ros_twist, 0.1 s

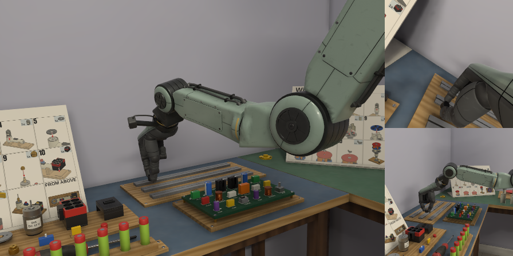R 745 -174 819, 6 -2 -100, 86 -51 6, 3, tips 19 39 149, 21 70 151, 8 52 84, -14 48 75. Base. Camera 130 513 1104, 56 -81 -18, -83 -56 -4

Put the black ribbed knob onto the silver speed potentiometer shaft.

twist: {linear: {x: -0.214, y: -0.092, z: 0.052}, angular: {x: -0.01, y: -0.02, z: -0.04}}
gripper: {position: 0.001}
thumb: {thumb_x: 0.000, thumb_y: 0.000, thumb_z: 0.000}
index: {index_x: 0.000, index_y: 0.000, index_z: 0.000}
middle: {middle_x: 0.000, middle_y: 0.001, middle_z: -0.012}
ring: {ring_x: 0.000, ring_y: 0.005, ring_z: -0.018}
cmd_vel: {linear: {x: 0.000, y: 0.000}, angular: {z: 0.00}}
